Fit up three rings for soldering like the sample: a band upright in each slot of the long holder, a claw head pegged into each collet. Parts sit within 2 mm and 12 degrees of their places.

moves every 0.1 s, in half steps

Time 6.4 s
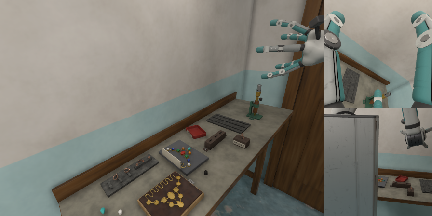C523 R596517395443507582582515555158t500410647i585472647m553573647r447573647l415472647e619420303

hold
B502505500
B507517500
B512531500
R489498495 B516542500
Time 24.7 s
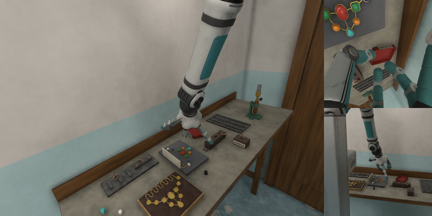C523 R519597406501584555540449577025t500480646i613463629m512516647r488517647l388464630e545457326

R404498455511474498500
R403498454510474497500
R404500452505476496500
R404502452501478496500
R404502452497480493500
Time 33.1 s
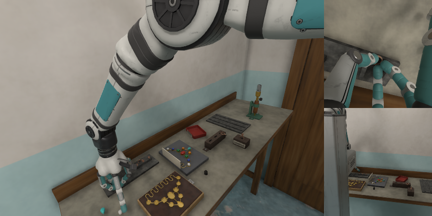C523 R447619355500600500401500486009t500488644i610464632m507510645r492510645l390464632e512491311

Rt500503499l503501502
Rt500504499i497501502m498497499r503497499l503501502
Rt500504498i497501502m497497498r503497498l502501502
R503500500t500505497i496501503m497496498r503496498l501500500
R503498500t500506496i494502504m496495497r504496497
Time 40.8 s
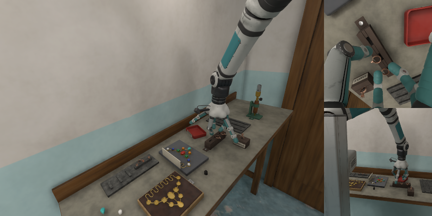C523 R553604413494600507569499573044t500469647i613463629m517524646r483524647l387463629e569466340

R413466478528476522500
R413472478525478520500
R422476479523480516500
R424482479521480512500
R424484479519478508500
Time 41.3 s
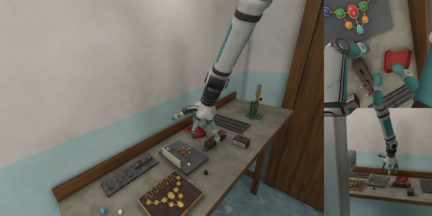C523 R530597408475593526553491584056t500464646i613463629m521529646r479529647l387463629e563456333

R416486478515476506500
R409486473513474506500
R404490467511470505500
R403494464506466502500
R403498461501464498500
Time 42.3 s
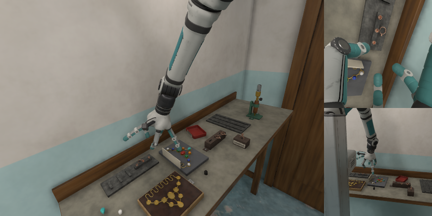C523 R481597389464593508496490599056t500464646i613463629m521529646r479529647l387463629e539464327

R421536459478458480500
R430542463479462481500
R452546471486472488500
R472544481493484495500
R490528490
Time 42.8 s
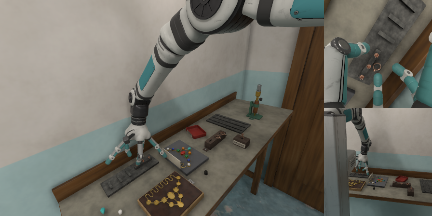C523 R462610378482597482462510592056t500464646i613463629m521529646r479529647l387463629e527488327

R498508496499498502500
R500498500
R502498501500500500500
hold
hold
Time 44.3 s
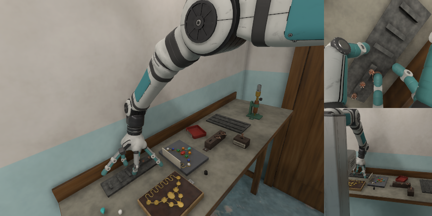C523 R458617374482597482462510592056t500464646i613463629m521529646r479529647l387463629e524495326

R485498480
R488498479
R488498479
R489498478
R493494485
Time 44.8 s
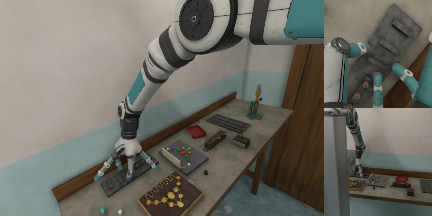C523 R453617368482597482462510592056t500464646i613463629m521529646r479529647l387463629e522493323

R499490494t500501500m499499500r501499500
R503484500t500504500m497497500r503496500
R504476501t500508500m495494500r505494500
R504476508505492496500t500510500m494492500r506492500
R506482519514484490500t500511500m494491500r507491500
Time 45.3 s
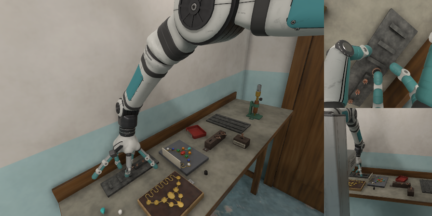C523 R453613368483597482461510592046t500470647i613463629m518525647r482525647l387463629e521490322

R506484526519478487500t500502499i500500501m499498499r502498499
R507484529521476483500t500501500m500499500r501499500
R507484525520478485500t500502500m499498500r501498500
R506486519516482487500m498497500r502496500
R504490512510488492500t500503500m497496500
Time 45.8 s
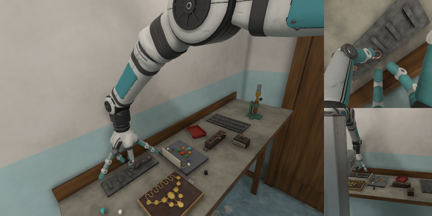C523 R455609376499600498443501582030t500478646i613463629m514519647r487518647l387463629e519490320

R504496505t500503499i499500501m498498499r502497499l501500501
Rt500500501i500500499m499500500r501500500l500500499
Rt500501500i500501500m500499500r501500500l500501500
Rt500503499i499501501m498497499r502497499l502501501
Rt500501500i501500499m500499500r499500500l499500499
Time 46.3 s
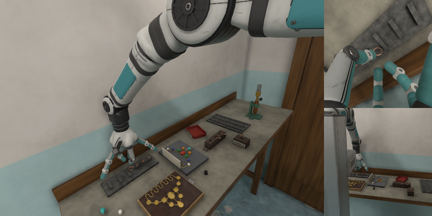C523 R455609376500600500441500581023t500481646i612464630m512516646r489515646l389464630e519490319

Rt500499500l499499499
R504498501r499501501l499499499
Rl499500500
hold
hold
R503518500
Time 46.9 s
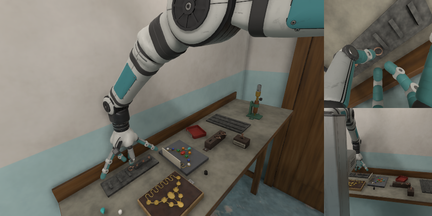C523 R455609376500600500441500581025t500479646i613464629m512516646r488516647l387464629e519490319

R504536501
R506538499
R503528500
R503522500
R503516500
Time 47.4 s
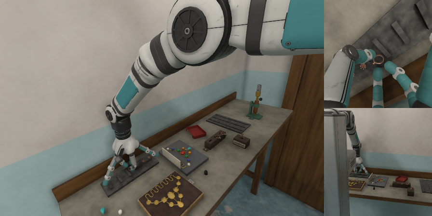C523 R455618377500600500441500581025t500479646i613464629m512516646r488516647l387464629e518498320

R503508500
hold
Rr500501500
Rt500501500m499500500r501499500
Rt500504500m498497500r503497500
hold
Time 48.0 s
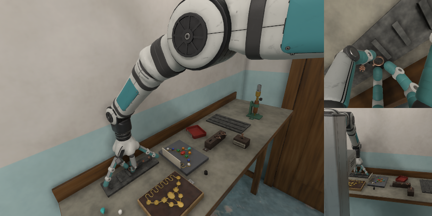C523 R455619377500600500441500581023t500481646i613464629m511516646r488515647l387464629e518499320

Rt500504500m498497500r503496500
Rt500504500m497497500r503496500
Rt500504500m497497500r503496500
Rt500501500m499500500r501499500
Rt500504497i499500501m498497498r503497497l501500501
Rt500505497i497501503m498496497r504496496l503501503
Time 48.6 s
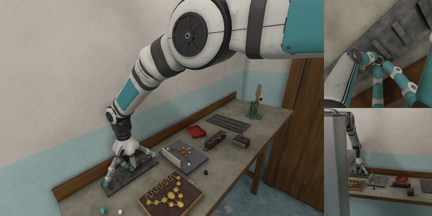C523 R455619377500600500441500581015t500485647i613464629m509513647r491512647l387464629e518499320

Rt500506497i496501503m497495497r504495497l505501504
Ri495501504l505501504
Ri495501504
Rt500504499m497498499r502497499l505502504
Rt500505498i496502503m497497498r503497498l506502505
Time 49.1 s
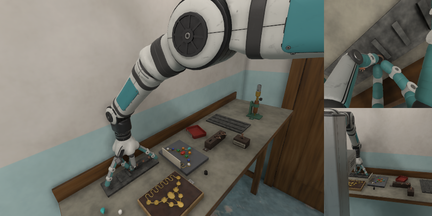C523 R455619377500600500441500581007t500488645i607465634m508510645r493508645l393465634e518499320

R504500498t500505497i495502504l506502505
R503498500t500506496i494502504m496496497r504496497l506502504
R503490500t500507496i494502504m496495497r504495497l503501502
R503482500i494502504m495495496r505494496l503501502
R503470500t500507496i495502503l504501503
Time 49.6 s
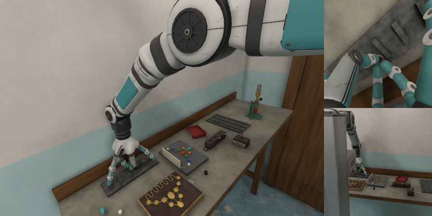C523 R455617377500600500441500581007t500489645i599468640m508510645r493508646l401468640e518497320

R504466501i494502503
R503476500i494502503l502501501
Rl499500499
R503498500
Ri497501502l501500501
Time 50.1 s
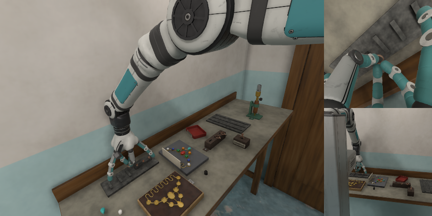C523 R455613376500600500441500581007t500489645i592470643m508510645r493508645l403469641e519493320

hold
hold
R524478514507516507500l497499498
R549458532516534516500
R571444542521544522500
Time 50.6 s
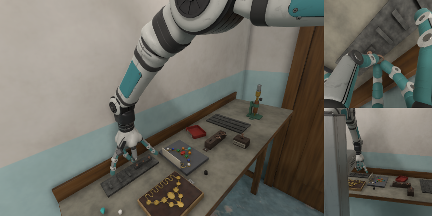C523 R460609380494600506452492587007t500489645i589471645m508510645r493508645l402468641e522483321

R584446547522548525500
R589452550519550525500
R594460551516552523500
R597468550511552520500
R599472547507550517500
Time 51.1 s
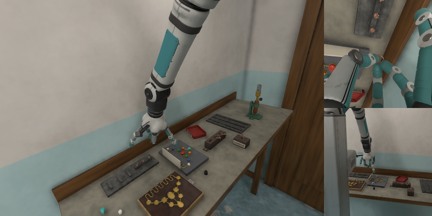C523 R483597394481594528501472596007t500489645i589471645m508510645r493508645l401468640e536461323

R602480542500550514500
R606486537495552511500
R607494531493550507500
R608500524489550505500
R609506518482550502500
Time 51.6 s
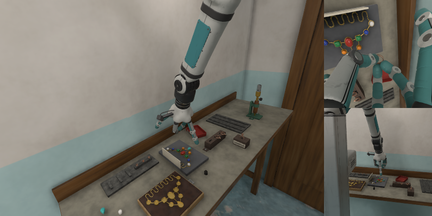C523 R509594404485594532544477587007t500489645i589471645m508510645r493508645l401468640e550456328

R611510516475548497500
R608516512470546494500
R608522510464546492500
R603530506460544491500
R593536504461540490500
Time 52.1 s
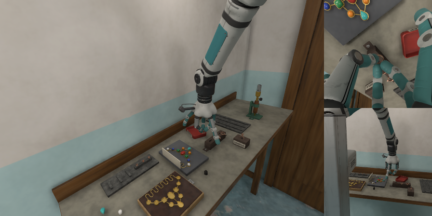C523 R541600407500600505580497560007t500489645i589471645m508510645r493508645l400468640e561463337

R563538500471528492500
R534536497485514494500
R515522496494506498500
R503506495500502500500
R500496497
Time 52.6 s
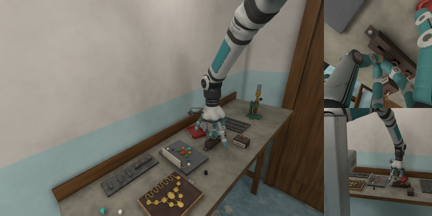C523 R551608407504599489588502547007t500489645i589471645m508510645r493508645l400468640e565474342

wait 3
R498498499
hold
hold
R500498497
hold
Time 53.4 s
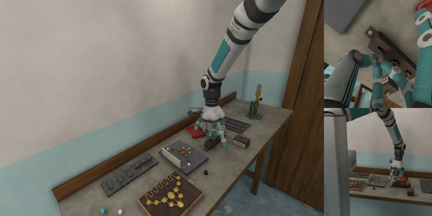C523 R551607407504599490588501547007t500489645i589471645m508510645r493508645l400468640e565473342

hold
R501506496503488502500
R501516496507478505500
R502518494507478505500
R502514494508482503500
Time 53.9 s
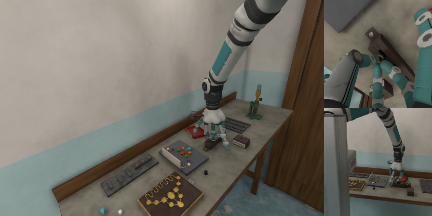C523 R551611406502600494581501559007t500489645i589471645m508510645r493508645l400468640e565473342

R501510496
R500506497502496501500r505495496
Rt500504497i506498497m498497498r503498497l497499497
Rt500497500i516495491m501502500r499503500l492498494
Rt500493501i517494489m503505501r496507501
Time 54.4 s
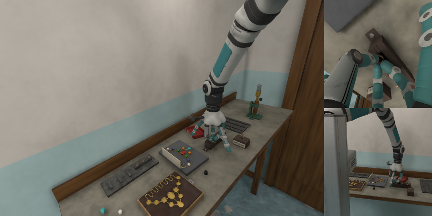C523 R550612406502600496579501562009t500488645i599468640m508510645r493509645l398467638e565474342

Rt500492502i517494487m503505502l487496489
Rt500495502l491497492
Rl496498496
Rl498499497
Rl498499498
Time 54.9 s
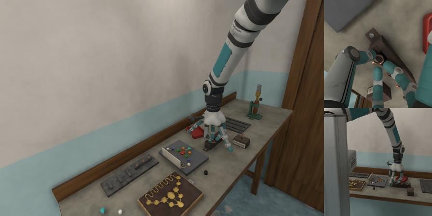C523 R550612406502600496579501562021t500481647i612463629m511515647r489515646l390464632e565474342

Rl496499496
Rl496499496
R501494498t500499500m501501500r499501501
R498474499503494500500t500495500m503504500r497504501l497499497
R498456499506486499500t500492500m505507500r495507500l498499498
R498460496514470498500t500490500m507509500r494509500l497499497
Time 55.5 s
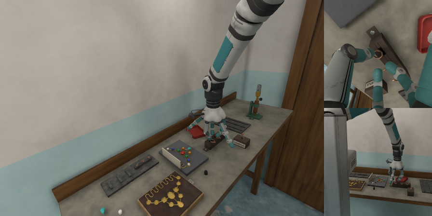C523 R550606407503600500574498568033t500475647i612463629m514519647r486519647l389464631e565469341

R496474495525452496500t500489500m507510500r493509500
R495486494529442496500t500491500m506508500r494508500l498499498
R496492492529440496500
R497498493528440495500m502503500r498503500
R499500494528440498500
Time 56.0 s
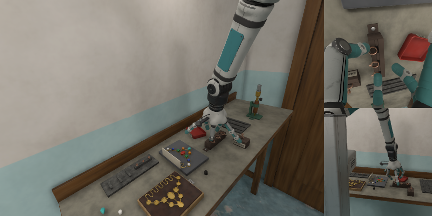C523 R549604406499596527527475593055t500464647i612463629m521529647r479528647l387463629e564459335

R501502496528440498500
R505504496528440498500
R503508495527440500500
R506510495528440502500
R508512496528440502500
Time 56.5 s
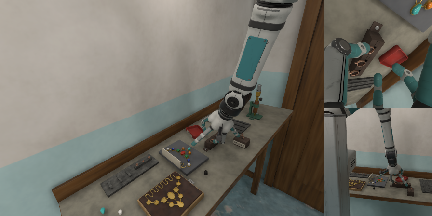C523 R549606406478586545475450583056t500464647i612463629m521529647r479529647l387463629e569458336

R511514495528442502500
R512516496525448503500
R512514496519458504500
R507508497510476502500
hold
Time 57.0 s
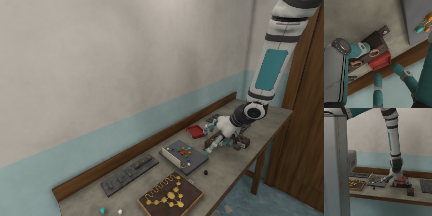C523 R551609405459578547449437559056t500464647i612463629m521529647r479529647l387463629e579465341

hold
hold
R498506499
R497512500
R495514504
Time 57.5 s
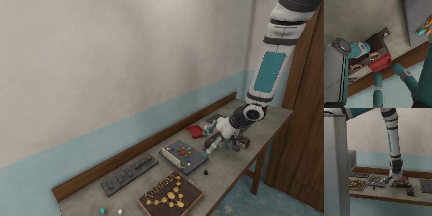C523 R550611406459578547449437559056t500464647i612463629m521529647r479529647l387463629e578466341

R493510507
R491504509
R493498507
R495490504
R498484499
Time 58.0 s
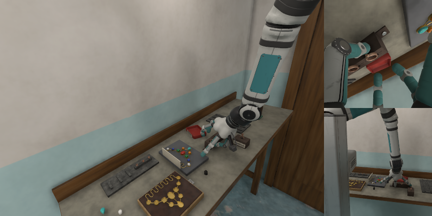C523 R548612408459578547449437559056t500464647i612463629m521529647r479529647l387463629e577468342

R501482498
R501484498
R500484500
R496484502
R495486504
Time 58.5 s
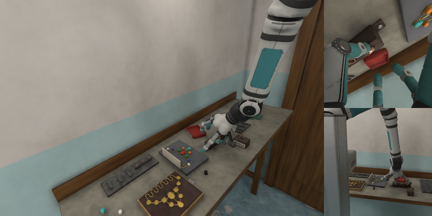C523 R548608408459578547449437559056t500464647i612463629m521529647r479529647l387463629e577465340

R495488507
R497490508
R498492506
R501494498
R509494491
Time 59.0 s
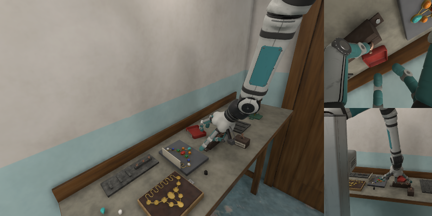C523 R547606410459578547449437559056t500464647i612463629m521529647r479529647l387463629e577464340

R519496487
R530498489
R539506503
R543514518
R538514522
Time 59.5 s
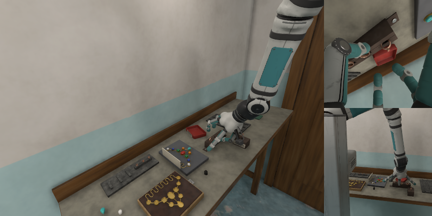C523 R556608411459578547450437559056t500464647i612463629m521529647r479529647l387463629e582465341

R532512517
R519506508
hold
hold
hold
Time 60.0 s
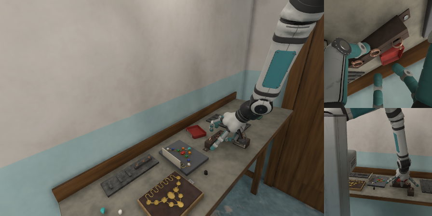C523 R560609413459578547450437559056t500464647i612463629m521529647r479529647l387463629e585467342

hold
R497506498
R496512499
R493514503
R493508507
R491504509
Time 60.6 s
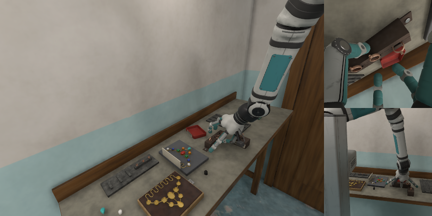C523 R558612414459578547449437559056t500464647i612463629m521529647r479529647l387463629e584470343

R493498507
R496490502
R500484500
R500482497
R500484497
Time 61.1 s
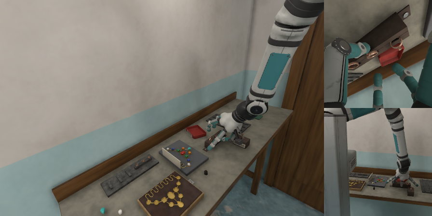C523 R557610415459578547450437559056t500464647i612463629m521529647r479529647l387463629e583469343

R497484500
R496484502
R495486504
R494488505
R494488505
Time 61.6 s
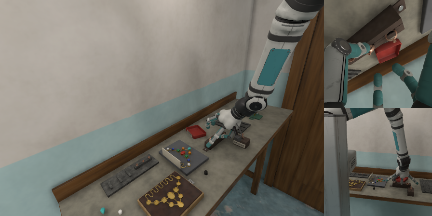C523 R556607417459578547449437559056t500464647i612463629m521529647r479529647l387463629e583467342

R495490504
R500494497
R507496490
R516494484499512502500
R523494484496524502500
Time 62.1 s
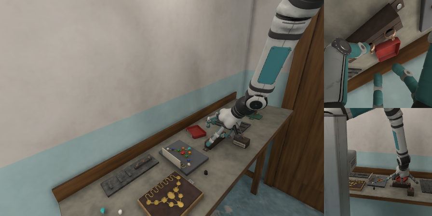C523 R556606416459578548450437560056t500464647i612463629m521529647r479529647l387463629e583465341

R525500493494528501500
R525504503494530501500
R525506510496532502500
R525506513496532502500
R525508513496532502500
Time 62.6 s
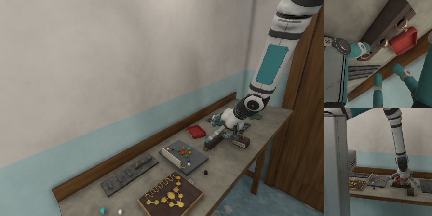C523 R563607417472580554471440574056t500464647i612463629m521529647r479529647l387463629e582464341

R526506511496532502500
R526506511495532504500
R525506513495532504500
R522506510496528502500
R516502509498520503500
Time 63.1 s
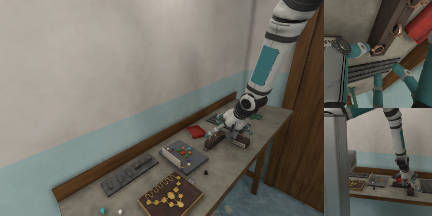C523 R571610421487582556498443582056t500464647i612463629m521529647r479529647l387463629e581467342

R508500503499510502500
hold
hold
R498504499
R496512502
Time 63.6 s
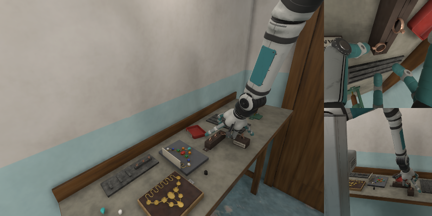C523 R572610422489582556502444583056t500464647i612463629m521529647r479529647l387463629e581467342

R494514505
R491510509
R491504509
R493498507
R495490504
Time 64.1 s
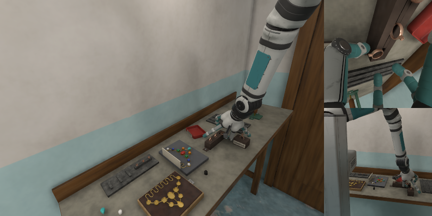C523 R570613424489582556502444583056t500464647i612463629m521529647r479529647l387463629e579471343

R498484499
R501482498
R501482498
R498484499
R496484502
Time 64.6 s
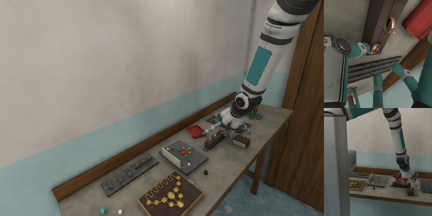C523 R570609425489582556502444583056t500464647i612463629m521529647r479529647l387463629e579468342

R495486504
R494488505
R494490505
R497490505
R501492498
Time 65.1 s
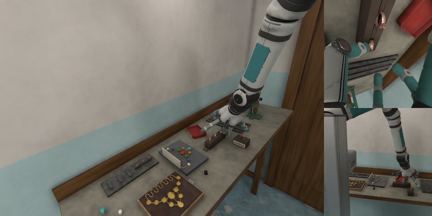C523 R568607426489582556502444583056t500464647i612463629m521529647r479529647l387463629e578466341

R507494490
R510492485
R511488484
R508490489
hold
